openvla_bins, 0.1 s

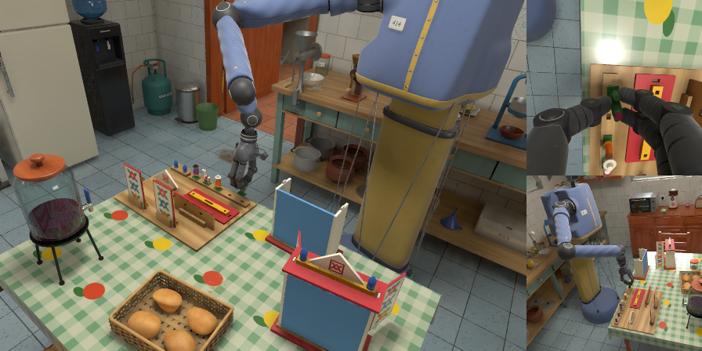R -77 32 1365, -13 89 44, -58 29 -76, 6, tips 0 -14 176, 15 13 178, -15 16 177. Base. Camera 880, 6 -84 -55

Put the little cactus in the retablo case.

134 115 119 128 128 128 0 128 128 128 128 128 128 128 128 128 128 128 128
